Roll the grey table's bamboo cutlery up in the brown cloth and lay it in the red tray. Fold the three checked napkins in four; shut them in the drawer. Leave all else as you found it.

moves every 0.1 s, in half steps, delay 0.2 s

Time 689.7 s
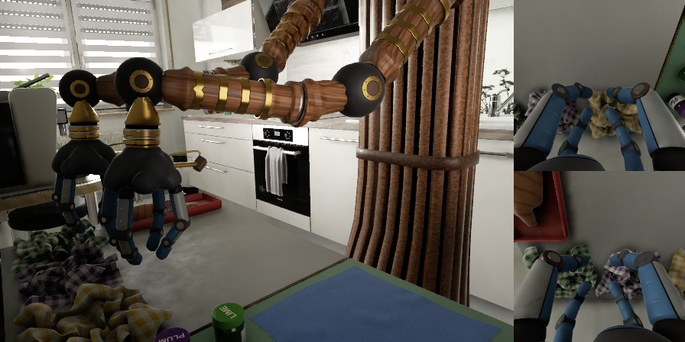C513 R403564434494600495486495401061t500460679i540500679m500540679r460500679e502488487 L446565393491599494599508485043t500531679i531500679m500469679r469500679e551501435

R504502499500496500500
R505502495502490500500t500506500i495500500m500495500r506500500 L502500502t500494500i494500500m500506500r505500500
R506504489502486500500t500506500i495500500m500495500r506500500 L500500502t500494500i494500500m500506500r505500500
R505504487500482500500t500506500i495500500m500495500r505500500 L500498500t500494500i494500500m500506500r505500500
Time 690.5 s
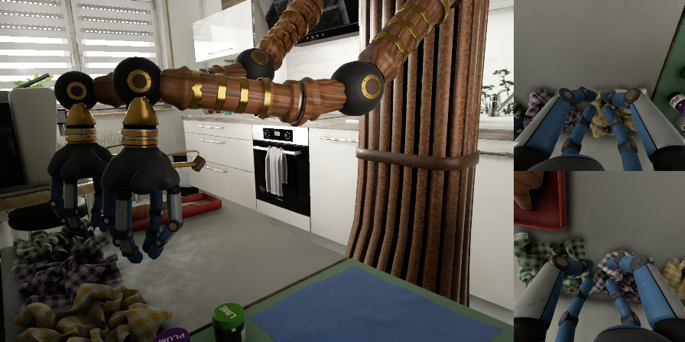C513 R404566429495600496503496400039t500472679i531500679m500530679r471500679e500486487 L445564392491599495599508485020t500519679i521500680m500479680r478500679e551500434

R506506489500476500500t500506500i494500500m500494500r506500500 L500498502i494500500m500506500r506500500
R506506491502476500500t500506500i494500500m500494500r506500500 L500498502t500498500i496500500
R506506493502476500500t500506499i494500499m500494499r506500499 L498498500i498500499m500502499r501500499
R507508497500478500500t500507499i494500499m500494499r507500499 L500498500500500498500t500495498i492500496m500507496r506500496
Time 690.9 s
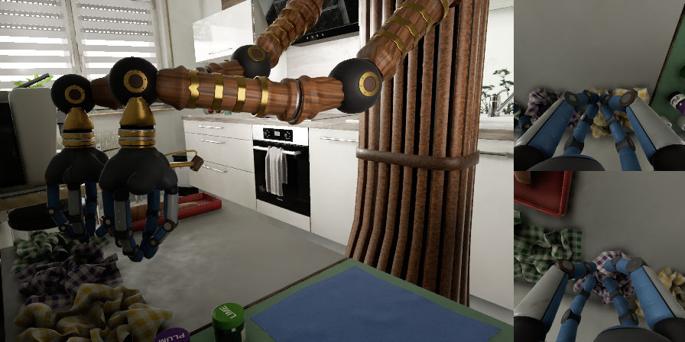C513 R404567425495600497522498402025t500480680i524500679m500524679r478500680e497483486 L445564392492600495599507485006t500512679i514500679m500486679r485500679e550499434

R506506499500478502500i495500500m500494500r506500500 L500498502t500499500i499500500m500501500r502500500
R506506499500476502500i495500500r505500500 L498498502i499500500
R508506500500476500500i495500500m500495500r504500500
R508506502500476500500i495500500m500495500 L500500502
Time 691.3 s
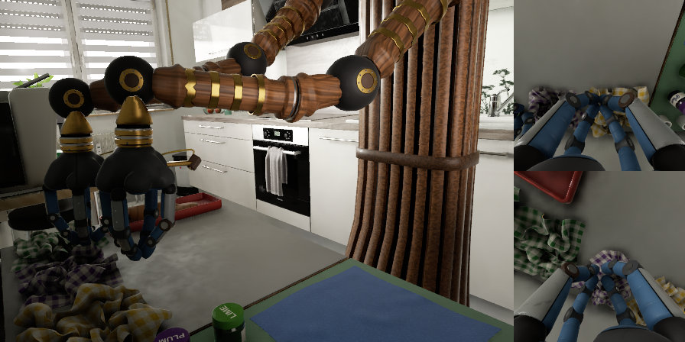C513 R404569423494600497540499408011t500487679i518500679m500517679r485500679e495481487 L444564392493600495599506485004t500512679i513500679m500488679r486500679e548497433

R507508504502476502500t500503499i496500498m500496498r505500498 L500500502m500501499
R509508506502478502500t500501500i498500499m500498499r501500499 L500498502502500498500
R510506508500480500500i498500500m500499500 L500498500
R510504508500484500500
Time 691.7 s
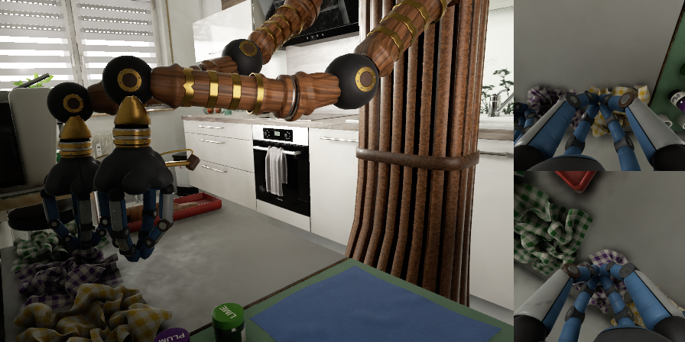C513 R404572421495600497556501417005t500488679i513500678m500513679r488500679e492479487 L443564391493600495599506485005t500512679i513500679m500487679r487500680e548497433

R510502510500488500500
R510498512500492500500
hold
hold
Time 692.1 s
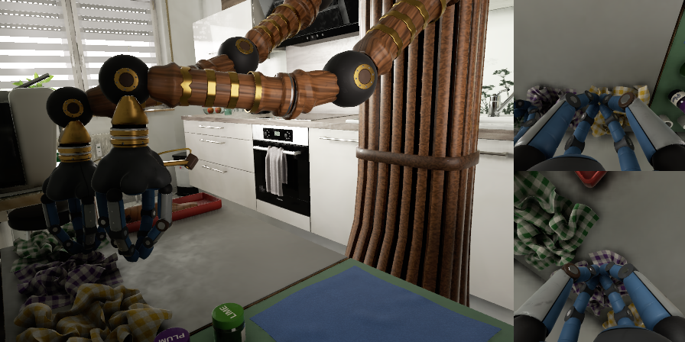C513 R404573421495600497566501424006t500488679i513500680m500513679r487500679e490478488 L443564391494600496599505485005t500512679i513500679m500487679r487500680e547495433

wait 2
R514498513
R516502514
R515506515
R515508515
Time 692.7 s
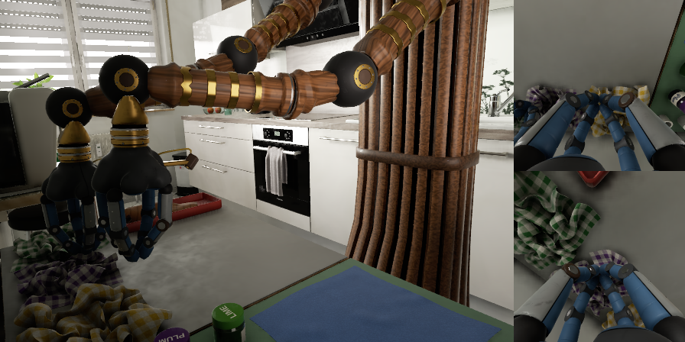C513 R404574421495600497566501425006t500488679i513500680m500513679r487500679e489477488 L443564391494600496599505485005t500512679i513500679m500487679r487500680e547495433

R515502515
hold
hold
hold
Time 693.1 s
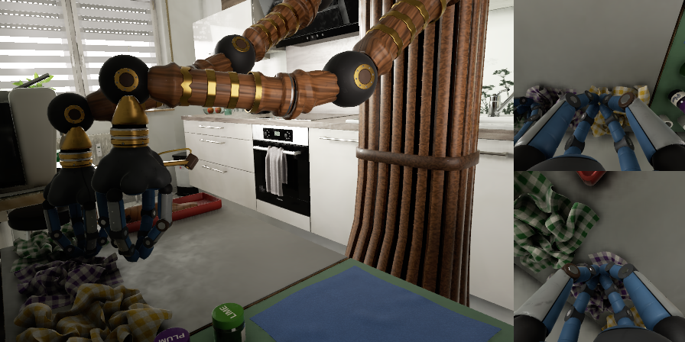C513 R404576421495600497566501425006t500488679i513500680m500513679r487500679e488477489 L443564391494600496599505485005t500512679i513500679m500487679r487500680e547495433

hold
hold
R513496515498500502500
R513498515
R516500514
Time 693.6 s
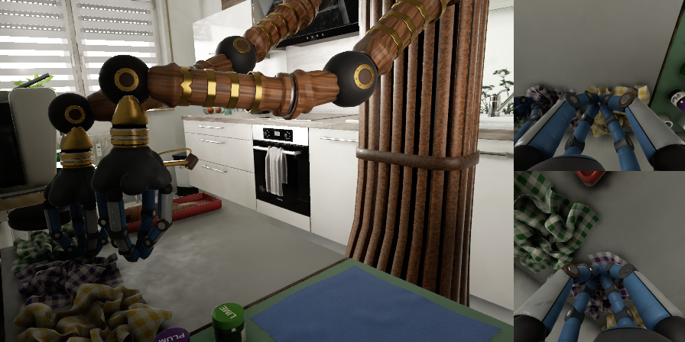C513 R404576421495600497566501425006t500488679i513500680m500513679r487500679e489477489 L443564391494600496599505485005t500512679i513500679m500487679r487500680e547495433

hold
hold
hold
R511496515500502500500
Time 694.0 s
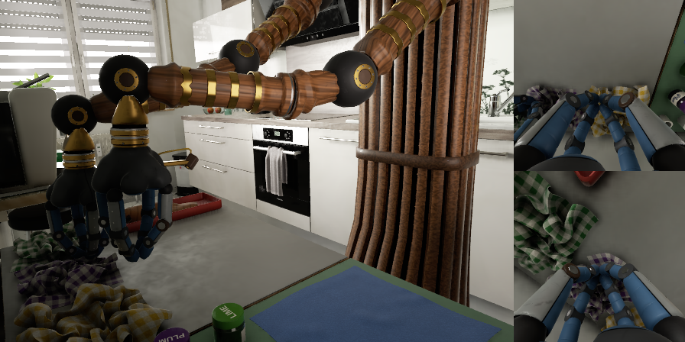C513 R405577422495600496566501425006t500488679i513500680m500513679r487500679e490479489 L443564391494600496599505485005t500512679i513500679m500487679r487500680e547495433

R513498517498504500500
R514500519498508502500
R516502520498514502500
R516502522498518500500
R513502523498520500500
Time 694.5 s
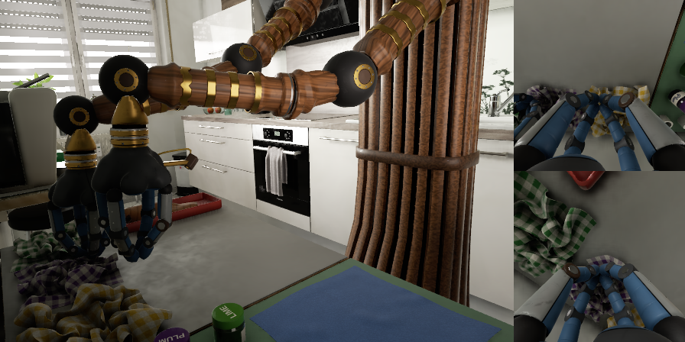C513 R406578423494600496562500422006t500488679i513500680m500513679r487500679e495484489 L443564391494600496599505485005t500512679i513500679m500487679r487500680e547495433

R515504526500520500500
R515504524500520500500
R515506524498522500500
R516506522498522500500
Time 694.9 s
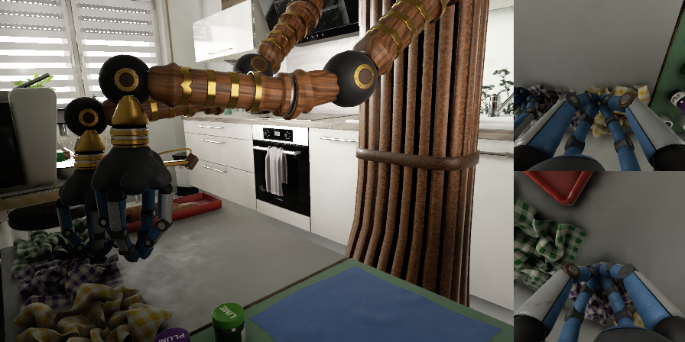C513 R408578427494600495552499414006t500488679i513500680m500513679r487500679e499489490 L443564391494600496599505485005t500512679i513500679m500487679r487500680e547495433

R517506524498520498500
R516504522498520498500
R516506520500520498500
R516506520500520500500
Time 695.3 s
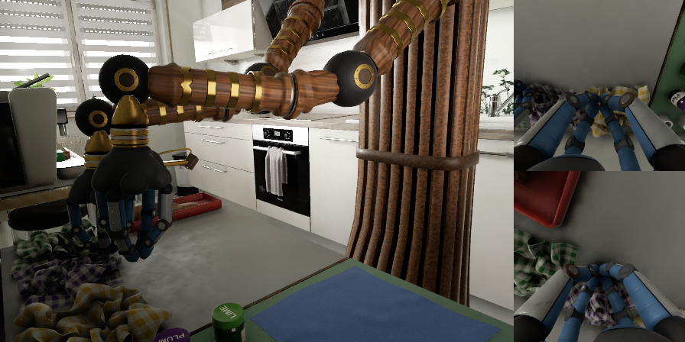C513 R410579431493600495537498407006t500488679i513500680m500513679r487500679e505495491 L443564391494600496599505485005t500512679i513500679m500487679r487500680e547495433

R518506520500520500500
R520506521498520498500
R518506520498520498500
R518508520500520498500
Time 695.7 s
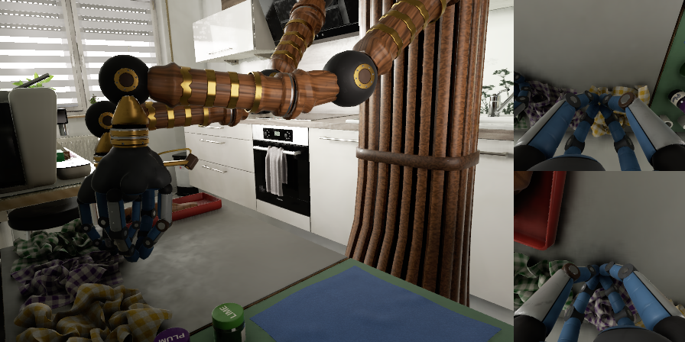C513 R414581435493600496522498402006t500488679i513500679m500513679r487500679e510499493 L443564391494600496599505485005t500512679i513500679m500487679r487500680e547495433

R518506520500520498500
R518506522500520498500
R518506522500518498500i500499500m501498499
R516506520500518498500
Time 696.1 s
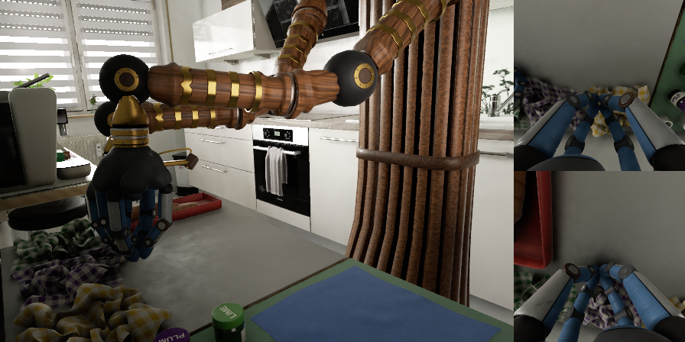C513 R417581438493600496506496400005t500488679i512501679m499513679r487500679e514503494 L443564391494600496599505485005t500512679i513500679m500487679r487500680e547495432

R515508515500514498500
R512506513500510498500
R508506512m501497499
hold
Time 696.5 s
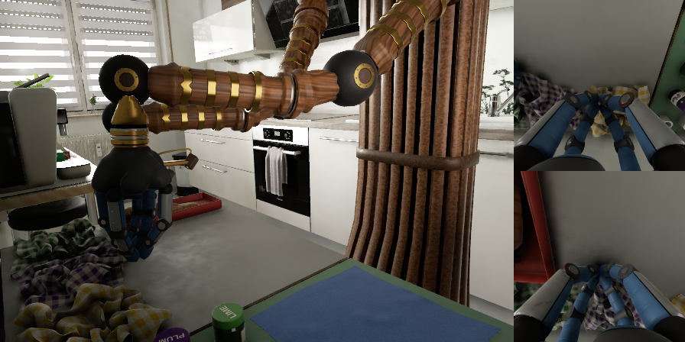C513 R420581441494600497493496400005t500489679i511501679m499513679r487500679e518505495 L443564391494600496599505485005t500512679i513500679m500487679r487500680e547495432

Ri500498500
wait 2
Rm502497498 L497500505500502502500
L492500509
Ri500498500 L489500514499504504500
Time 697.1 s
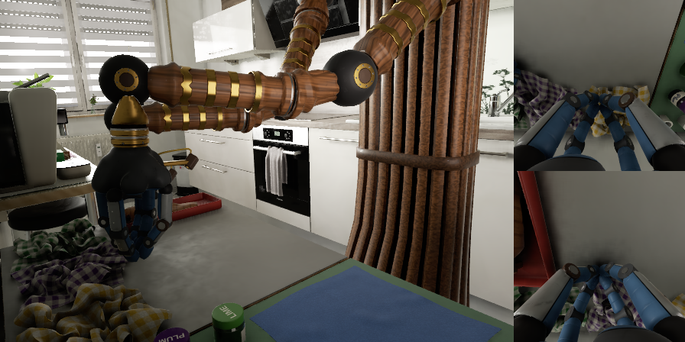C513 R421581442494600497491496400004t500489679i512500679m500512679r487500679e519506495 L443564391494600496599505485005t500512679i513500679m500487679r487500680e547495432

Rm500499499 L485500515498504508500
Rm500499500 L482504517498504510500
Rm500499500 L477504520498506510500
Rm500499500 L477504520498506510500
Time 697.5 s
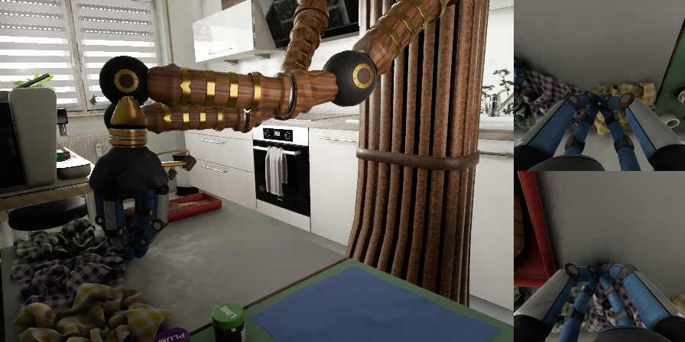C513 R421581442494600497491496400004t500489679i512500679m500513679r487500679e519506495 L439564393489599496598510482005t500512679i513500679m500487679r487500680e547496434

Rt500499500 L478506518498506512500
L478508518498504512500
L480508518500504510500
L480510518502500511500
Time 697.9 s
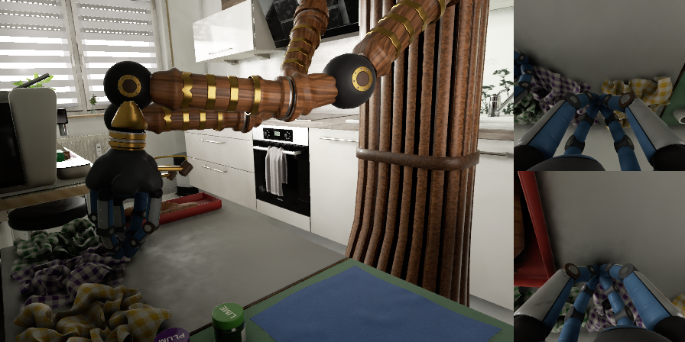C513 R421581442494600497491496400005t500488679i512500679m500512679r487500679e519506495 L434565396482598495596516478005t500512679i513500679m500487679r487500680e547497435

L478512516504494511500
Rm501499499 L476516517504492511500
L476516517504492511500
Rt500501500m501498499 L483520515504492509500
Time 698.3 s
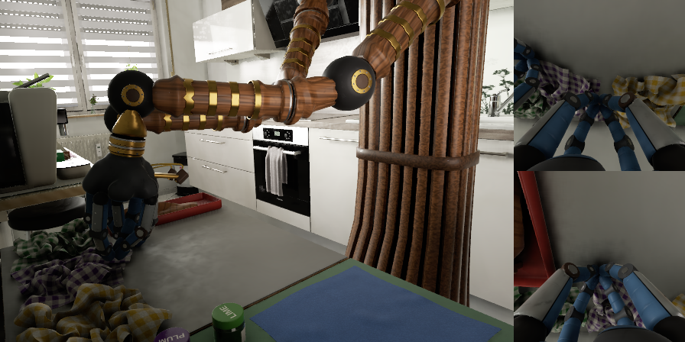C513 R421581442494600497491496400005t500488679i512500679m500512679r487500679e519506495 L428568400474597497595525480005t500512679i513500679m500487679r487500680e547497437

Ri500498501m500499500 L487522512504492509500
L494522507502494509500
L501524504501496506500
L503524503
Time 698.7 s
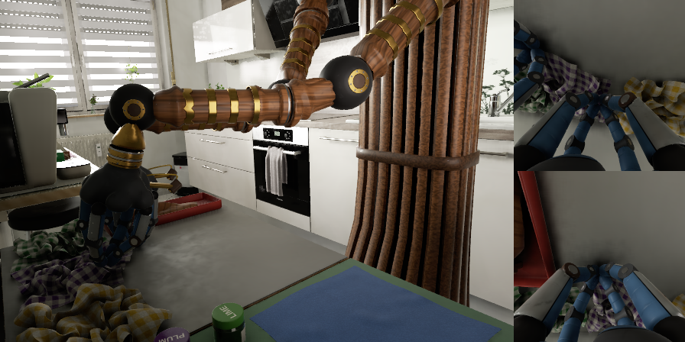C513 R421581442494600497491496400005t500488679i512500679m500513679r487500679e519506495 L424572402468595498594531486005t500512679i513500679m500487679r487500680e546497438

L503522503
L503516503
Rm501498499 L502512502
hold
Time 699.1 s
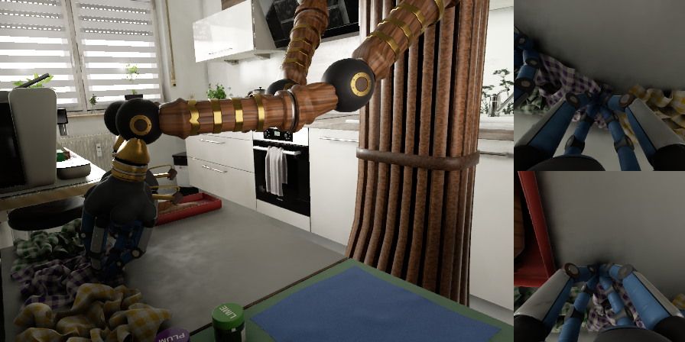C513 R421581442494600497491496400005t500488679i511500679m500513679r487500679e519506495 L423577402466594498593533488005t500512679i513500679m500487679r487500680e547498439

Rm501499499
L503500505
Ri501498500
Rm500499500
hold
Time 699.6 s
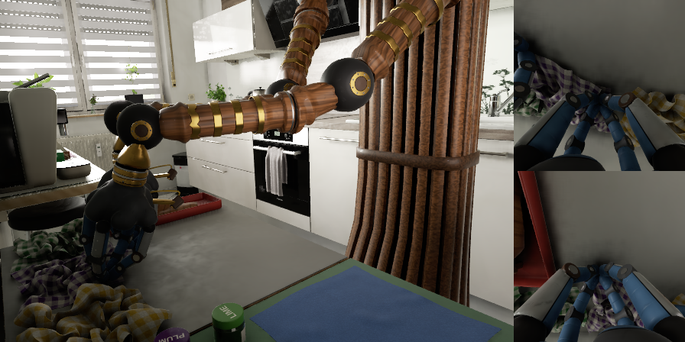C513 R421581442494600497491496400005t500488679i511500679m500513679r487500679e519506495 L423579403466594498593534488005t500512679i513500679m500487679r487500680e547498439

hold
L502502502
Ri500499500 L502504502
Rm500499499 L502504502
L502504502
Rm501498499 L501504504
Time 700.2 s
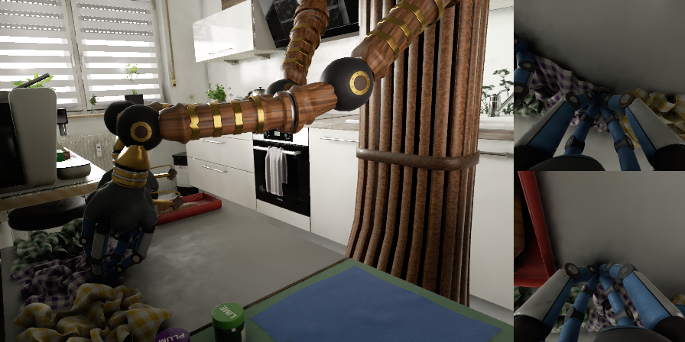C513 R421581442494600497491496400005t500488679i512500679m500513679r487500679e519506495 L423580402466594498593533488005t500512679i513500679m500487679r487500680e547498439

L501504504
Rm500499499
hold
hold
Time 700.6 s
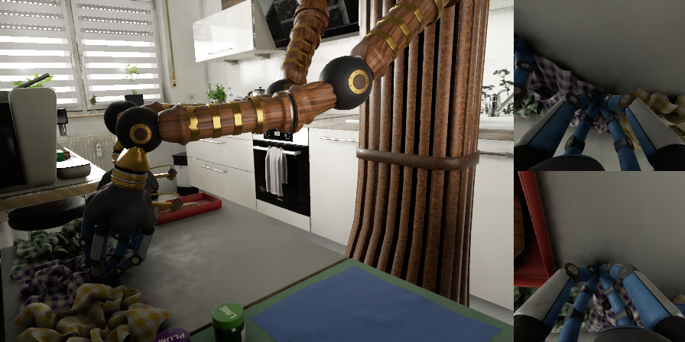C513 R421581442494600497491496400005t500488679i512500679m500513679r487500679e519506495 L423580402466594498593534488005t500512679i513500679m500487679r487500680e546497439

Rm500499500 L505502503
R503506505 L507504506
R507506508 L513506507498500498500
R509506508 L516506510
R510506508500502498500 L520506512499500496500t500502501
